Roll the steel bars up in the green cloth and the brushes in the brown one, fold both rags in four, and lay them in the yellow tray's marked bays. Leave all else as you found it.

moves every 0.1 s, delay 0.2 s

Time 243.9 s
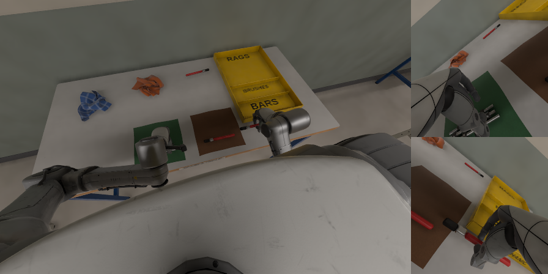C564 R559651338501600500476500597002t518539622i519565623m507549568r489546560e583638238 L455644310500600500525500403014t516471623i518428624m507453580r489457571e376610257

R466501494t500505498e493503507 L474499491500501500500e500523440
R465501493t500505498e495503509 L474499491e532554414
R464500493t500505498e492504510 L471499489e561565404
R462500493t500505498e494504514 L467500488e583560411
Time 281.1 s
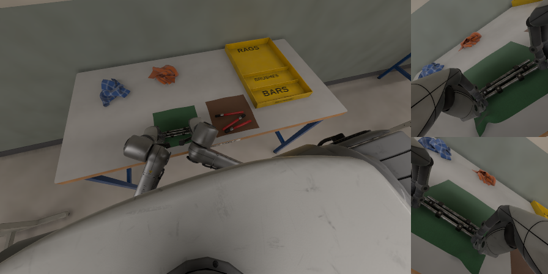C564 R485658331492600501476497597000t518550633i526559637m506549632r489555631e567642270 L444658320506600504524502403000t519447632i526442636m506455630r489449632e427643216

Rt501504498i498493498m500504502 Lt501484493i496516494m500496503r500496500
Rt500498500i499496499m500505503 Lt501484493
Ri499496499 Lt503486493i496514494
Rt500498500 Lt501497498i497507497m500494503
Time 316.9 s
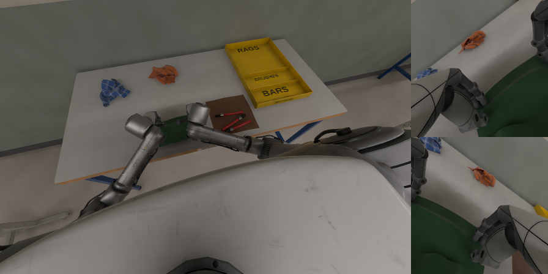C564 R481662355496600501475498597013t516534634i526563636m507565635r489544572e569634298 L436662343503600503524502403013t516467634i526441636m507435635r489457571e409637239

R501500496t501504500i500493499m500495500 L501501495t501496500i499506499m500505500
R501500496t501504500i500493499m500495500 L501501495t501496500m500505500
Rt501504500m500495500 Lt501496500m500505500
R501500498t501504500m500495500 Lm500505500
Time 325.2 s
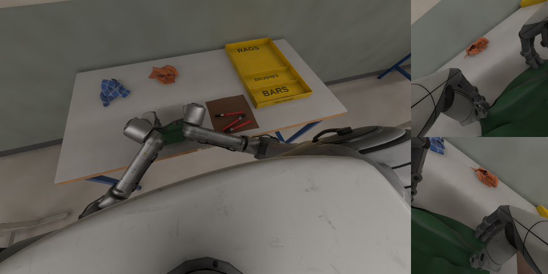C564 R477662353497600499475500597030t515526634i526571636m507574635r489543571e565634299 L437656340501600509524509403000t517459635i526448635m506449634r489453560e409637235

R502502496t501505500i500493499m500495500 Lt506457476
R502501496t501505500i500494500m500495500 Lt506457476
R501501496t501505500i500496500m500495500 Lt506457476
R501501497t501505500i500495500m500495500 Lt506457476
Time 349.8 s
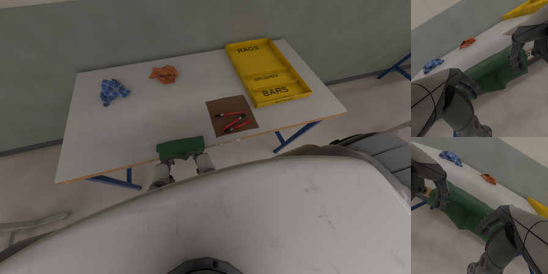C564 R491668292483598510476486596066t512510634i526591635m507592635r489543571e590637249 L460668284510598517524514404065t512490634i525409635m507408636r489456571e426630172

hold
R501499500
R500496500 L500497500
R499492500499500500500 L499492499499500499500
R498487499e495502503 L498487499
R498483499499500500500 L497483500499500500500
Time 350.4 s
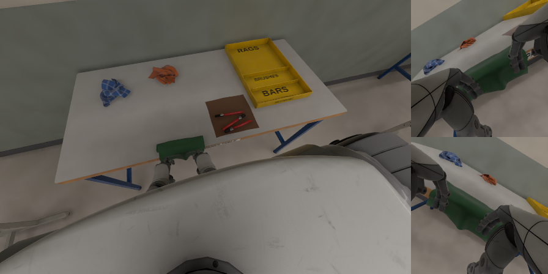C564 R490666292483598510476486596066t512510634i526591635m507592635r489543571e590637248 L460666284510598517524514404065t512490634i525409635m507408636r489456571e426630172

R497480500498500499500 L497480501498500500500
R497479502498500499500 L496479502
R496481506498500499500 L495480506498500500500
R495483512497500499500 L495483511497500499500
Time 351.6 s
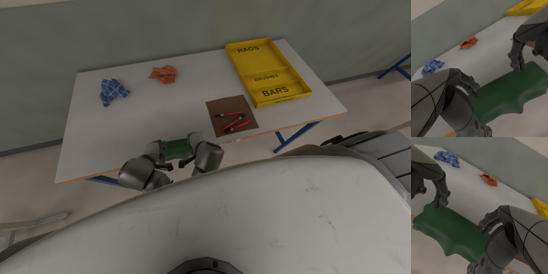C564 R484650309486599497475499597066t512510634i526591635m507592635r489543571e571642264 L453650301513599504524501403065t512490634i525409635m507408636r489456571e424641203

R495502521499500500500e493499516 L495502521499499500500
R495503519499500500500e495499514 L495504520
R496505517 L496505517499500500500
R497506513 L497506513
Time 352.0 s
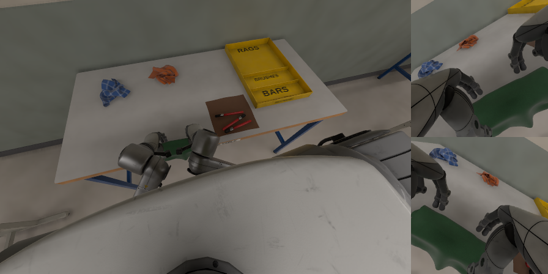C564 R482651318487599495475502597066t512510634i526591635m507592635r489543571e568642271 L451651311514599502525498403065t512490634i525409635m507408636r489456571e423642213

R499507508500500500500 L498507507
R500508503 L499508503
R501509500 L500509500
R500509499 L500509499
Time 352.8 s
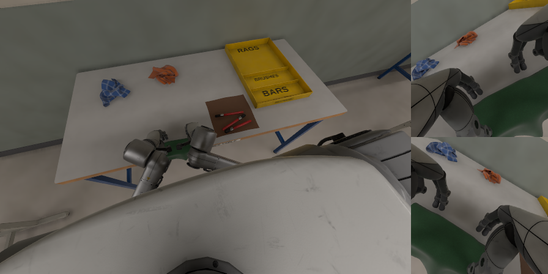C564 R481659323487599494475503597066t512510634i526591635m507592635r489543571e569642271 L450659315514599501524498403065t512490634i525409635m507408636r489456571e422642213

R501506499 L500506499
R501504499 L500503499
R500502499 L500502500
hold
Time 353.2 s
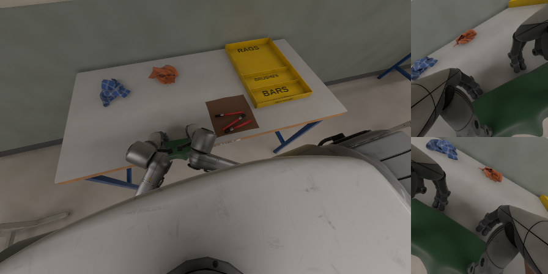C564 R481662323487599494475502597066t512510634i526591635m507592635r489543571e570642270 L450661315514599501524498403065t512490634i525409635m507409635r489456571e422642212

L500501499m500499500
hold
hold
hold
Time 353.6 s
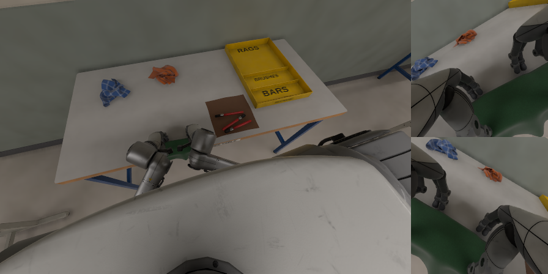C564 R481662323487599495475502597066t512510634i526591635m507592635r489543571e570642270 L450662315514599502525498403065t512490634i525409635m507409635r489456571e422642212

Lm500498501
hold
Rt500501500 Lm500499501
Rt501505500i500496500m500496500 Lt501497500i500504500m500503500
Rt501506500i500495500m500495500 Lt501496500i500505500m500505500
Ri500495500 L500502499500500500500t501496500
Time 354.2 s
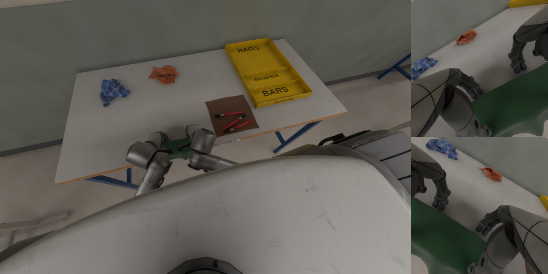C564 R481662323487599495475502597064t512511634i526591635m507592635r489543571e570642270 L450662315514599502525498403064t512490634i525409635m507409635r489456571e422642212

R501501499501500500500t501504500i500495500m500495500 Lt501496500i500505500m500505500
Rt501504500i500495500m500495500 L501501498t501496500i500505500m499505500
Ri500495500 Lt501496500i500505500
R500500499t501503500i500495500m500495500 Lt501496500i500505500m500505500
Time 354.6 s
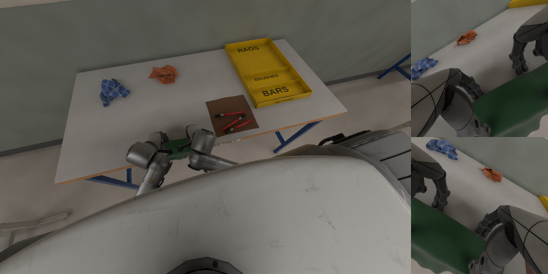C564 R481662323487599496475501597052t513517634i526584635m507586635r489543571e571642270 L450662315514599502524499403054t513484634i525416636m507413635r489456571e422642211

Rt501503500i500495500m500495500 Lt501496500i500505500m500504500
Rt501503500i500495500 Lt501496500i500505500m500504501
Rt501503500i500495500m500496500 Lt501496500i500505500m500504501
Rt501504500i500495500m500496500 Lt501496500i500506500m500504500
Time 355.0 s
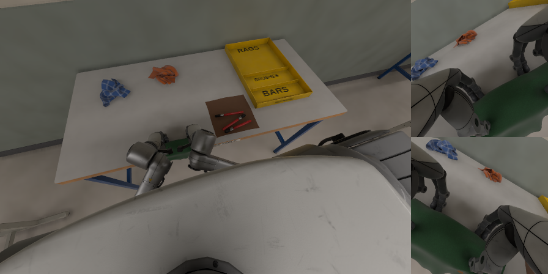C564 R481662323487599496475501597043t514520634i526578635m507581635r489543571e571642270 L450662315514599502525499403044t514480634i525421636m507417635r489456571e422642211

Ri500494500m500496501 Lt501496500i500506500m500505500
Rt501504501i500494500m500496501 Lt501496500i500506500m500505500
Ri500493499m500496500 Lt501496500i500507499m500505500
Rt501505500i499492499m500495500 Lt501495500i500508499m500505500
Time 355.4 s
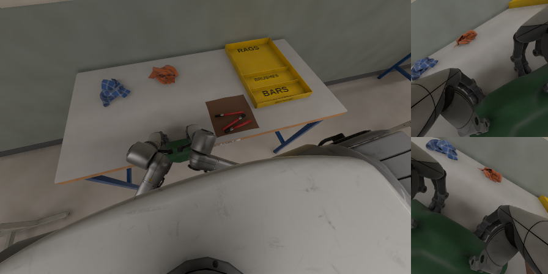C564 R481662323487599496475501597038t514522634i526575636m507578635r489543571e571642270 L450662315514599502525499403037t514477634i526426636m507421635r489456571e422642211

Rt501507500i499497499m500494500 Li500508499m500505500
Rt500503499m500495500 Lt500499500i500503499m500505500
Rm500494500 Lm500505500
Rm500494499 Li499503499m500505500
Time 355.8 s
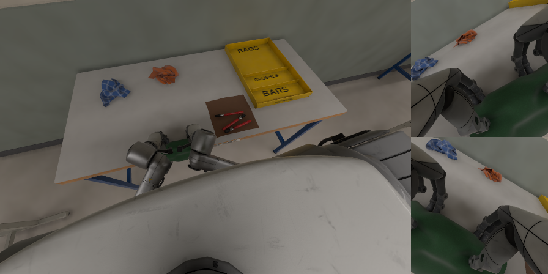C564 R481662323487599495475501597035t514522635i526575636m507573636r489543571e570642270 L450662315514599502525499403033t514477635i526427636m507427635r489456571e422642211

Rm500494500 Lm500505500
Rt500503500m500493500 Li499502500m500505500
Rm499498499 Lm500506500
Rt501511499i500495499m499495498r500500499
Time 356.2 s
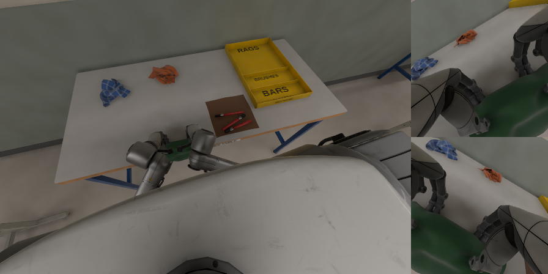C564 R481662323487599496475501597035t514521634i526573636m507570637r489543571e570642270 L450662315514599502525499403033t514478635i526428636m507430636r489456571e422642211

Rt502518497i499492498m499492496r500500497 Lm499507499
Rt502522495i499490497m500489496 Lt501492499i500505499m499504498
Rt502521495r500500497 Lt502485497i499508498m499507497r500500498
Rt502521496r500500497 Lt502478495i499511497m499510496r500500497
Rt502520496r500500497 Lt502478495r500500497
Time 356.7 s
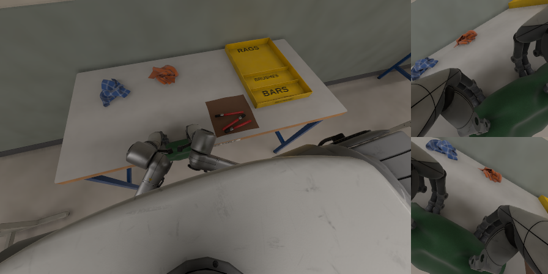C564 R481662323487599495475501597034t514522634i526573635m507570636r489543568e570642270 L450661315514599502525499403032t514479635i526429636m507431636r489456571e422642211

Rt502520496r500500497 Lt502478495r500500497
Rt502520495i499491498m499490496r500501497 Lt502480496r500500497
Rt502520495r500501497 Lt502480496r500500497
Rt502520496r500501497 Lt502479495m500510496r500499497
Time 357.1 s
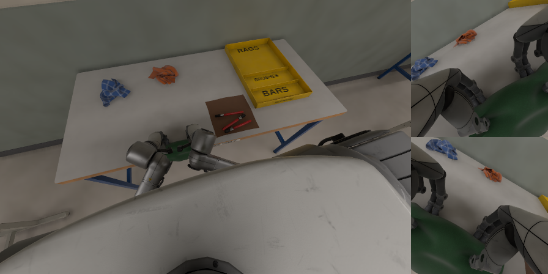C564 R481662323487599495475502597032t514523634i526571635m508570636r489543565e570642270 L450661315514599502525498403029t514477634i525431635m506431636r489456567e422642212

Rt502520496r500501498 Lt502479495r500499497
Rt502520496r500501498 Lt502478495r500499497
Rt502520496r500502499 Lt502478495r500499497
Rt502520496 Lt502478495
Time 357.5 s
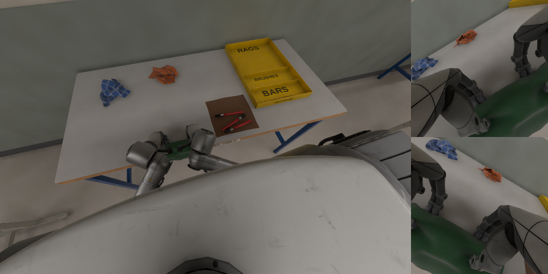C564 R481662323487599495475502597032t514523634i526571635m507570636r489545561e570642270 L450661315514599502525499403031t514478634i525431635m507431636r489455563e422642212

Rt502520496 Lt502478495r500499498
Rt502520496 Lt502478495r500499499
Rt502520496 Lt502478495
Rt502520496 Lt502478495
R500501500500500500500t502520496 Lt502478495
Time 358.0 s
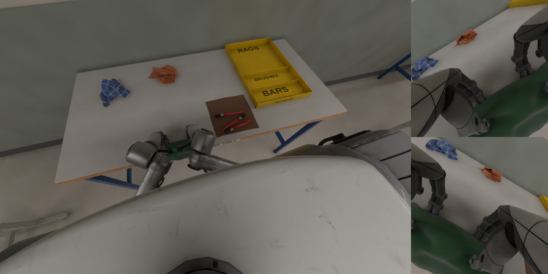C564 R481662323487599495475502597032t514523634i526571635m507570636r489546561e570642270 L450661315514599502525499403031t514478634i525431635m507431636r489454560e422642212

R500499500t502520496 L500500500t502478495
R500497501t502520496 L500498500t502478495
R500496502499500500500t502519496 L500495501499500500500t502478495e496499506
R500494502t502519496m499489496 L500493502t502481496i499507498m499509497
R499493502499500500500t501518496i499492498e498499508 L500492503498500499500t502481496i499508498
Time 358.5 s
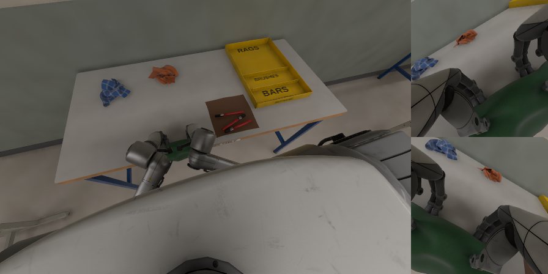C564 R481660323488599494476503597028t514525634i525570635m507569635r489546561e569642271 L449661315514599501525498403028t514476634i525431635m507432635r489454560e422642213

R499494503498500500500t501512497i499494499m499492498 L500493503497500499500t500489498
R499493504497500499500t500507498i500495499m500494498 L500493505497501499500t500497500i500501500m500503499r500500501
R498493505497500499500t499499501i500499501m500498501 L499493506497500499500t499502501i500500501m500501500r500501502
R498493506496500499500t498494502i501501501m500500501 L498493506496500499500t499503501m500501501
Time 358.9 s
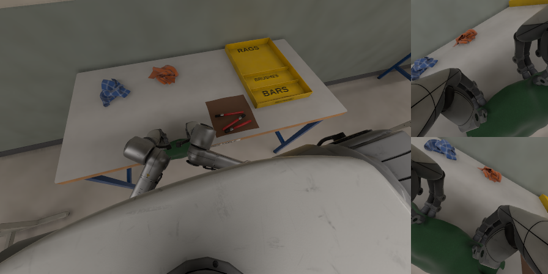C564 R481658325488599491476506597001t518543630i524561633m506559632r489546561e567642274 L449658317515599498524494403005t517460631i524439634m506440633r489454560e421642217

R499493507496500499500t498496502i500501501 L498493506496500499500t499499500i500502500
R499494506496500499500t499499501i500499500m500499501 L499494506496500499500t500496499i500503499m500503500r500499499
R499495504497500499500t499502500i500498500m500498500 L500495505497500500500t500502502i501500501m501499502r500502510
Rt500504499i500497500m500497500 L500497502498500500500t500501502i501501501m501502501r500502510
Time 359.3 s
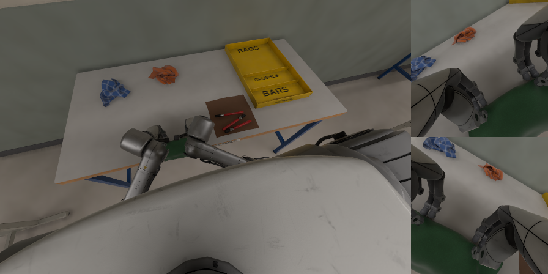C564 R480655327490598485476512596006t517538633i525562634m506559634r489546561e564641278 L449655319517598492524488404005t517462632i525439634m506441634r489454562e421642224

Rt499497502i501502502m500501502r500497511 Lt500501502i501501501m500503501
Rt500499502i501499501m500498502 Lt500497501i500504500m500505500
Rt500499502i501497501 Lt501495500i500505500
Rt501504501i500494500 Lt501495500i500505500
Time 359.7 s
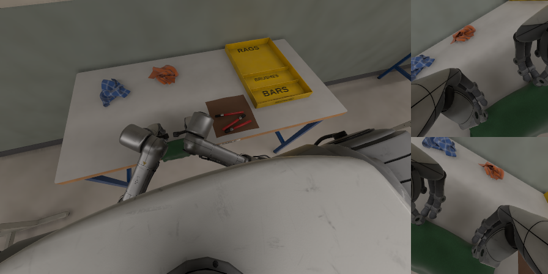C564 R480655328490598484476513596006t516538634i526561636m506558635r489543569e563641279 L449655320517598490524486404003t516462634i526441635m507444635r489456571e421642226

Rt501505500i500495500 Lt501495500i500503500
Rt501506500 Lt501496500
R501499499t500502499m500499499 L500499499t500497499i499502499m500502499
R503498499501500499500t501507497i499496498m500496498r500500499 L499498498501500501500t501490497i498505498m499505498r500500497
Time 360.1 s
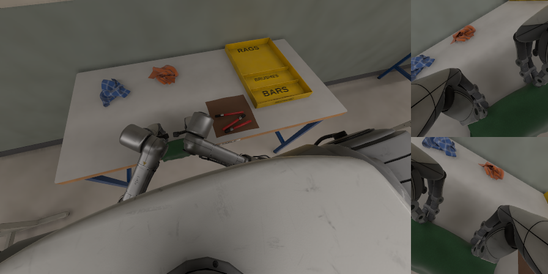C564 R480655328490598484476513596000t517543635i526555636m506555636r489543571e563641279 L449655320517598490524486404000t517457635i526445636m507445635r489456572e421642226

R505496498502500499500t501514495i498493497m500493497r500500497 L497496496502500502500t502484494i498508497m499507496
R508494498504500498500t502517494i497492497m500493496 L495494494502500504500t500494498i499504499m499502499r500500497
R511492497505499497500t500507498i499496499m500498499r500500497 L493492492503500506500t500498499i500502499m500500499r500500497
R514491497506499496500t500501500i499498499m500501500r500500497 L492491492503501506500t500498499r500500497
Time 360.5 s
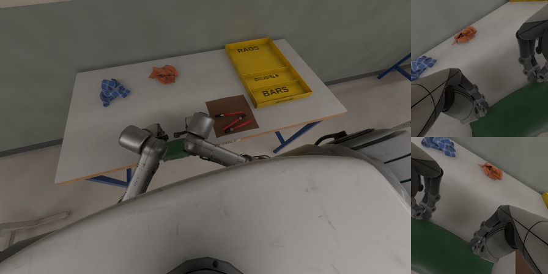C564 R482654327492599487476511597000t518546633i526555635m507552634r489544569e564641278 L447654319514599492525489404000t518454634i526445635m507447634r489456569e420641225

R515491497506500496500m499500500r500500497 L492491492504501506500t500497499m500501500r500500497
R513492497506500496500r500500497 L492492491503500506500t500497499m500501500r500499498
R512493498505499497500r500501498 L493492492503500506500t500497499
R510494498504499497500r500501499 L495494494502500505500t500497499
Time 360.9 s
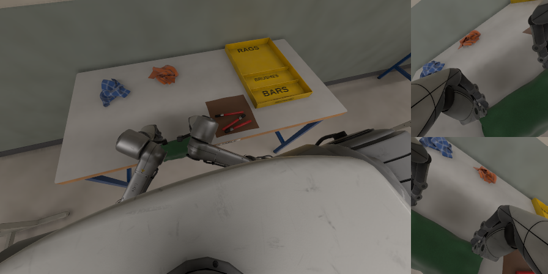C564 R488650327497600496476503597000t518545634i526555635m506553635r489544566e568641279 L443650316505600497525496403000t518456634i526445635m507447635r489456565e417641222

R507496498503500498500r500501500 L497496496502500503500t500497499
R503497499 L498498497t500497499
Lt500497499
L500499499t500497499
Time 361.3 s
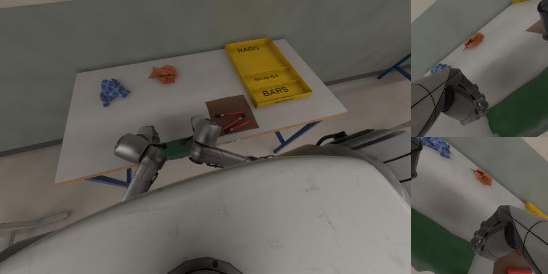C564 R491648327500600500476500597000t518545634i526555635m506553635r489545565e570640279 L441648314500600500525500403000t518456634i526445635m507447635r489455565e416641220

Lt500497499
Lt500497499
Rt499495501i501508502m500496496r500500501 Lt500497499r500500501
Rt496478503i501525504m499489481r500500502 Lt500497499
Rt494465503i497539503m499488462r500499504 Lt500497499
Rt493457499i493543499m500496455r500499505 Lt500497499
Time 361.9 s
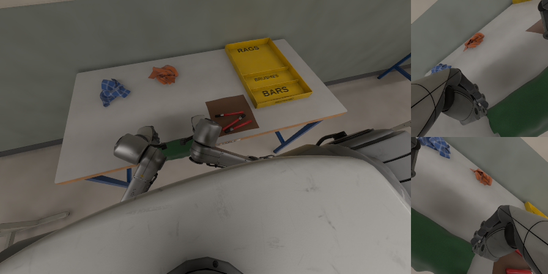C564 R491648327500600500476500597000t517543634i526559636m506551633r489545565e570640279 L441648314500600500525500403000t518456634i526445635m507447635r489455565e416641220

Rt495466497i494532496m501505466r500499505 Lt500497499
Rt497478496i494519495 Lt500497499
Rt498489497i495508497m501503495r500500501 Lt500497499
Lt500497499
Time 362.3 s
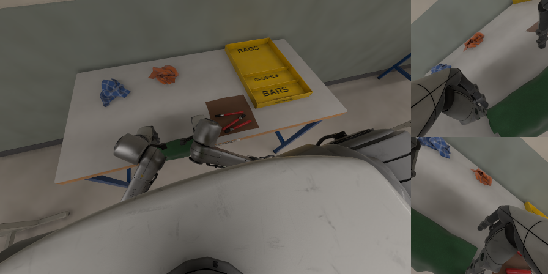C564 R491648327500600500476500597063t510497635i521606636m506545583r489543571e570640279 L441648314500600500525500403000t518456634i526445635m507447635r489455566e416641220

Lt500497499i499502500
Ri500504499 Lt499504501i501492502m500502499
Lt496519503i499473504m498512481r500500501
Lt494537503i495455502m499513462r500501503
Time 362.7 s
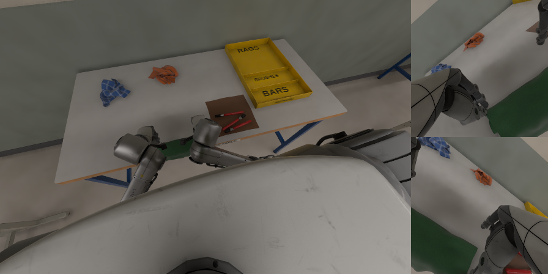C564 R491648327500600500476500597072t509490633i516609635m507547581r489544571e570640279 L441648314500600500525500403000t518456634i526445636m507447635r489455566e416641220

Lt493544499i492456498m500504452r500501505
Lt495533497i494470496m501495466r500501505
Lt497522496i495485496m501495486
Li497491497m501498496r500500501
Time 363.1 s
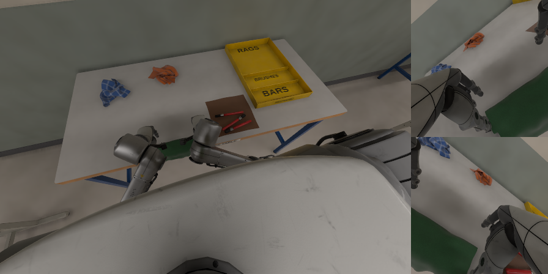C564 R491648327500600500476500597074t509490633i517612634m507547581r489544571e570640279 L441648314500600500525500403050t511495636i520399638m506458590r489456569e416641220

Lm501499498
Rt501506501i500498501 Lt501497500i499502500
R500500499t502509501i500495501 L501500499t501492501i499506501
R500502499t502511501i500491501 L501501499t502490501i500509501
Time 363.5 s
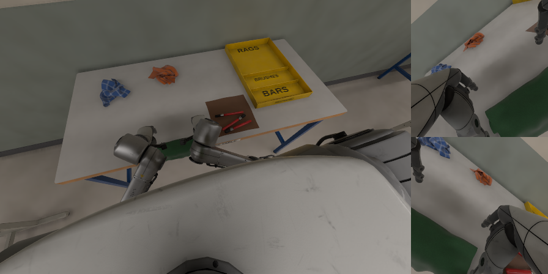C564 R491648327500600500476500597073t509490633i517612634m507547581r489544571e570640279 L441648314500600500525500403072t509510633i517389634m507454581r489456571e416641220

R501503498t502511500i500491500 L500503499t502490500i500510500
R501504498499500500500t501505500i500495499 L500504499499500500500t502490500i500511500
R501504498t501505500i500497498 L501504498t500499500i500501500
R501505499i500500499 L501504498t500486500i500514500m500500498r500500498
